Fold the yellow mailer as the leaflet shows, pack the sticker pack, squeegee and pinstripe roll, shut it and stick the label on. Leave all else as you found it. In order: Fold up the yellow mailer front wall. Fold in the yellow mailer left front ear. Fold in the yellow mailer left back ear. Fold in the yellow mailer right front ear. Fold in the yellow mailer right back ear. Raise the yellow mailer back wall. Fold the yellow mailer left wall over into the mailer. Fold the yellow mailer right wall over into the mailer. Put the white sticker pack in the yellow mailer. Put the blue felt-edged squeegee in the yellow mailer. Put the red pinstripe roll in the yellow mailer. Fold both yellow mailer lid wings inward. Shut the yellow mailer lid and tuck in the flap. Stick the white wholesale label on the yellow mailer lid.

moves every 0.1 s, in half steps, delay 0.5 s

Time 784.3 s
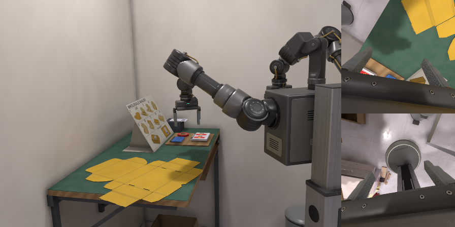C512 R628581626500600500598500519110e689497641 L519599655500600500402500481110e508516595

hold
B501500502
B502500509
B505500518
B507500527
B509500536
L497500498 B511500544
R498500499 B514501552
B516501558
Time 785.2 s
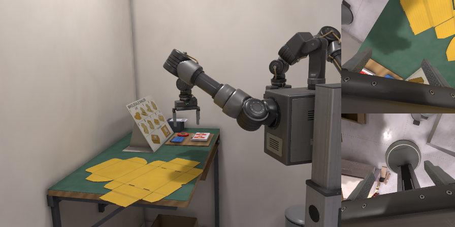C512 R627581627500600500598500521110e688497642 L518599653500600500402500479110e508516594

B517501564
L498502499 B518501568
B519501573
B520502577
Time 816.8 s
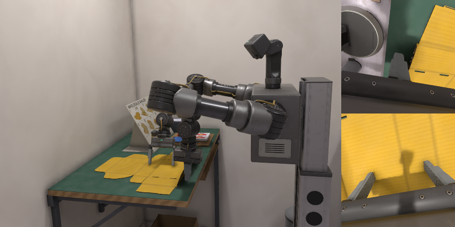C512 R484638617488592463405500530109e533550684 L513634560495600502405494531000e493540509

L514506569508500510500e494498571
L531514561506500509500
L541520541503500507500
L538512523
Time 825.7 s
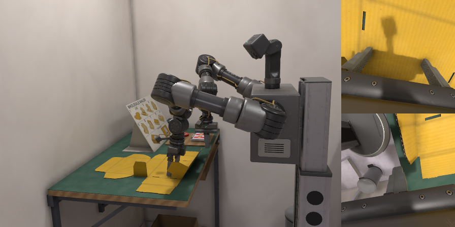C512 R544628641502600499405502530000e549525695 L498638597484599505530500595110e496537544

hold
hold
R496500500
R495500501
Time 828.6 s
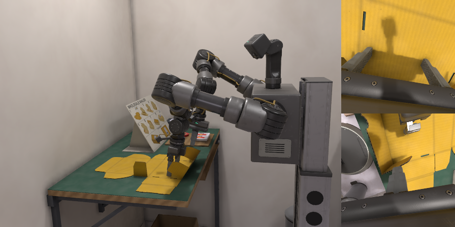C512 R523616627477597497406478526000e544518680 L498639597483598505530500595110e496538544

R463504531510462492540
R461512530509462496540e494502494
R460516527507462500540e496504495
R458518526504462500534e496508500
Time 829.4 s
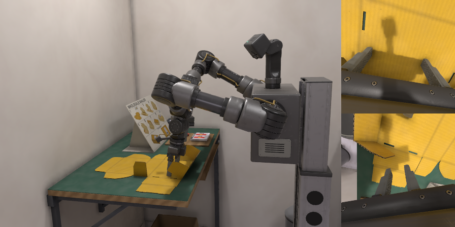C512 R509616640492600503404493472035e546520684 L498639597483598505530500595110e496538544

R459520529506462501500
R459522525503462502500
R463528519500462500500
R468536514498462496500e486540512
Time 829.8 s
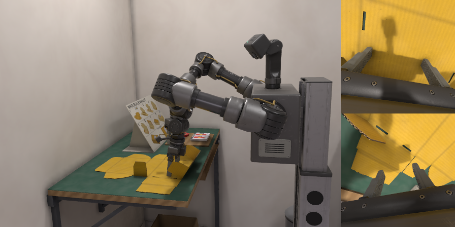C512 R502620645490599504414493450062e544522684 L498639597483598505530500595110e496538544

R472542508494462494500
R473544507494462494500
R472544504494462494500e482548503
R475540503494464494500e484550504
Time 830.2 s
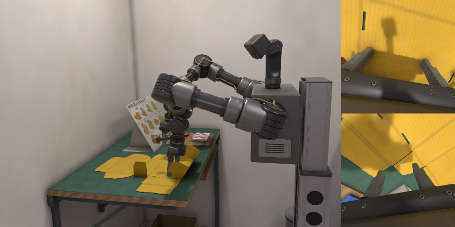C512 R493624651488599504434495425062e543525684 L498639597483598505530500595110e496538544

R484528504495478497500e490530501
hold
hold
hold
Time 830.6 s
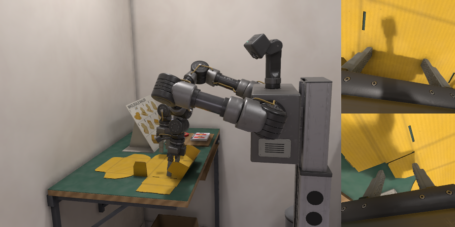C512 R488632653491600498454494411062e539533686 L498639597483598505530500595110e496538544

R497510498
R496518495
R495516490
R494506487
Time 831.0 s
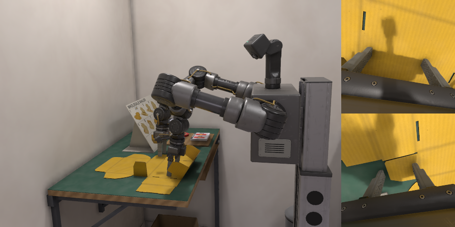C512 R485637653495600494470492405062e537540686 L498639597483598505530500595110e496538544

R494506487
hold
R496500495
R496492495
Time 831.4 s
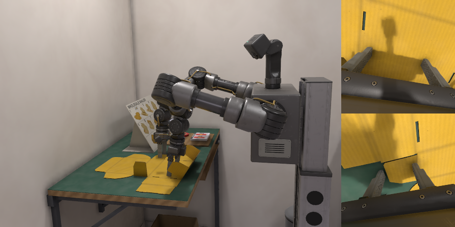C512 R484639653494600494469492405062e536541686 L498639597483598505530500595110e496538544

R495482492
R495474490
R494470487
R491468483
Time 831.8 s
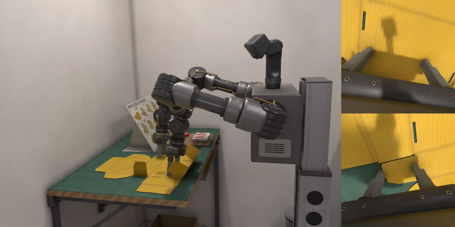C512 R484639652494600495469493405062e536541684 L498639597483598505530500595110e496538544

R490466478496500500500
R487466471492500502500
R486472466491500504500
R486480461491498504500
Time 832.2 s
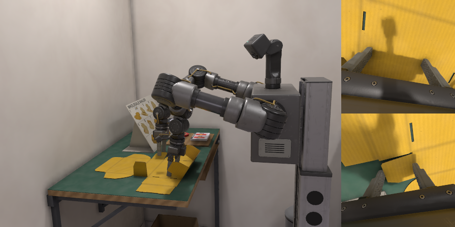C512 R484635651494600494469493405063e536539684 L498639597483598505530500595110e496538544

R485490456489498503500
R481502451486500503482
R478514440
R475528433495498501474
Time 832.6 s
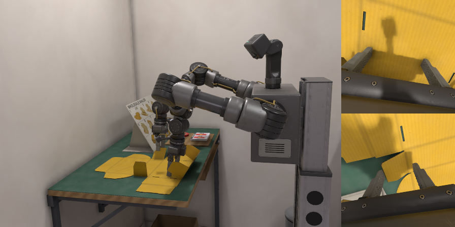C512 R483628648494600493469491405063e537535682 L498639597483598505530500595110e496538544

R479526443500500500500
R485534451503500499500 L499520497
R488542462504500500500
R488544474505500499500
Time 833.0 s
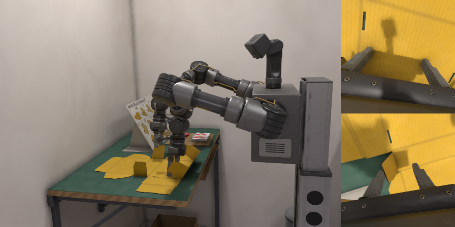C512 R480623640492599487470485406061e537533680 L498639597483598505530500595110e495538544

R491538483
R495524492
R499478509503500499500
R505434526508500498500e518444501
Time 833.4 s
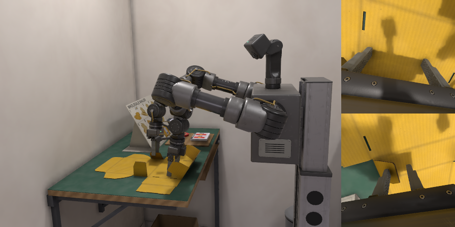C512 R477630628493599488470486406036e531539671 L498639597483598505530500595110e496538544

R515414542514500499500e525424501
R521422546517504499540e527430502
R515450537513514498540e520456502
R506480525505526499540
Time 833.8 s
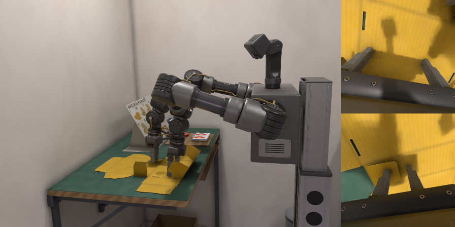C512 R476636626493599490470489405036e529544665 L498639597483598505530500595110e496538544

R501498514501534498540
R498500511500538500540
R498502508498538499535
R498502508498540499500
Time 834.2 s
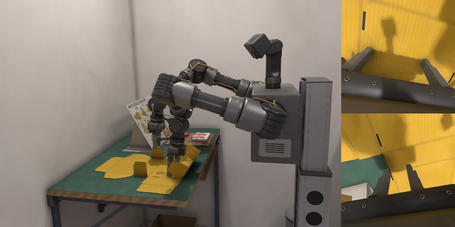C512 R479619634494600500467498405036e533530666 L498639597483598505530500595110e496538544

R499504509498538499500
R499502509498538499500
R499502509498538499500
R498502508497538501500
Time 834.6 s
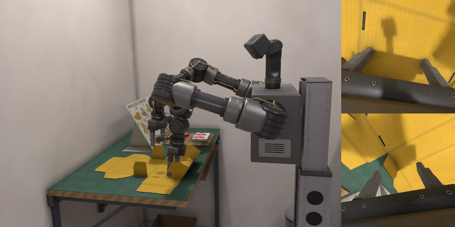C512 R480617637494600503445499416086e534529667 L498639597483598505530500595110e496538544

R498504508497538501500
R499502509498538499500
R499502509498538499500e501498503
R498502508498538499500e504490500
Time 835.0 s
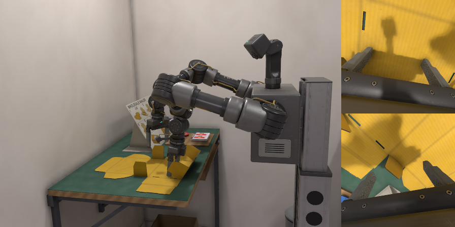C512 R480617638495600503423498436105e534531669 L498639597483598505530500595110e496538544

R498502508498538499500e503494502
R498502508498536499500e501502505
R498502511498536499500
R498504511497538501500
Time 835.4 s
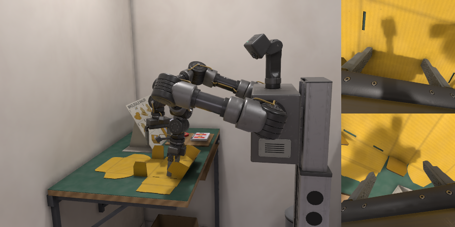C512 R481617640496600502410497457105e534533671 L498639597483598505530500595110e496538544

R498504508498538499500e504498505
R499508506497538498500e503494499
R501516503498538496500e497508501
R503530499499534495500
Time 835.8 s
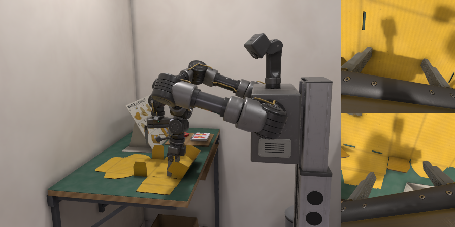C512 R481617641497600502401497483105e534532671 L498639597483598505530500595110e496538544

R503554499498524496500
R501570498499512497500
R500552500
hold
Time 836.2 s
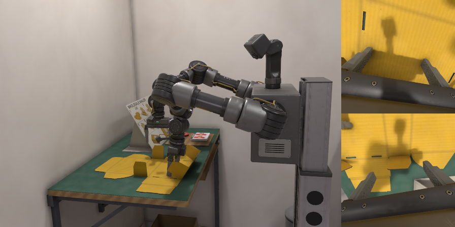C512 R481618643498600501401497516105e534532673 L498639597483598505530500595110e496538544

R500504500500500500500
hold
R497502501
R497502501
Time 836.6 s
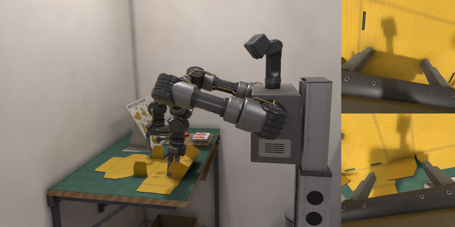C512 R482628643500600500405500530105e532540674 L498639597483598505530500595110e496538544

R507502497
R518500494
R520496494
R520490494
R525480489498500492500
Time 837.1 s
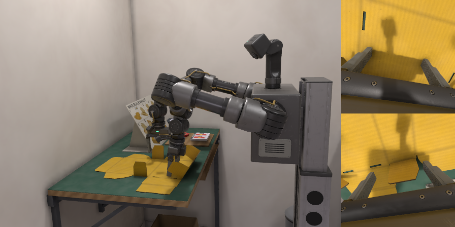C512 R482630643500600500405500530105e532542674 L498639597483598505530500595110e496538544

R532472489495500485500e508472495
R538468488493500481500e509462489
R543472486494500480500e510468495
R545478483494500480500
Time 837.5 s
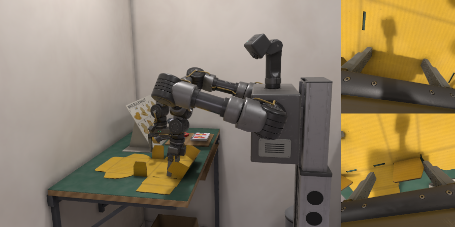C512 R485630642500600501405500530106e532541676 L498639597483598505530500595110e496538544

R547486484494500480500
R550494483496498484500
R552504484497498486500e507494511
R552514484495500485500e506492509
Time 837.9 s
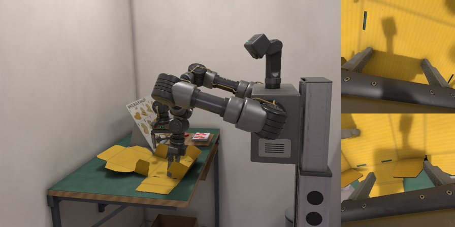C512 R491624640506600498405506531107e534535676 L498639597484599505531500595109e496538544

R549518485495500485500e503500507
R534524490499500495500
R514524497501500505489
R499524502501500505500
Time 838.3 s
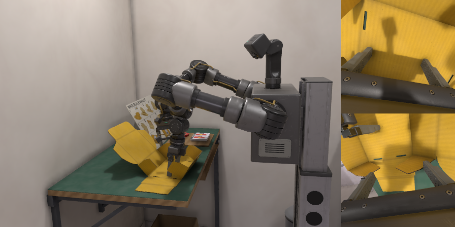C512 R500618637515599496406516530106e536531677 L498639597484599505531500595109e496538544

R492522505501500503479
R488518504500500500500
R489516503502500501491
R486518503501500505500
